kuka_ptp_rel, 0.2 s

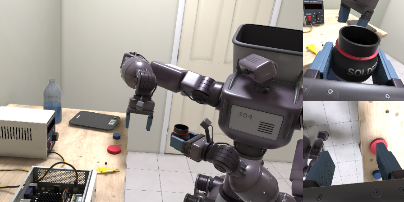R joints -19 98 48 131 -85 81 10, 482 -400 1047, 22 3 -97, 52 -85 9, 72. L joints 65 9 -34 103 -88 50 -39, 521 -214 1066, -25 -97 0, -97 25 0, 64. Torso joints 157. Camera 1403 36 1516, -87 -37 -34, -42 90 10

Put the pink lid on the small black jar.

R: PTP_REL {A1 -2.39, A2 -2.89, A3 -2.60, A4 -3.76, A5 -1.79, A6 0.47, A7 -6.79}
L: PTP_REL {A1 0.04, A2 0.01, A3 -0.04, A4 0.13, A5 -0.12, A6 -0.04, A7 0.15}
L: GRIP(56.0)
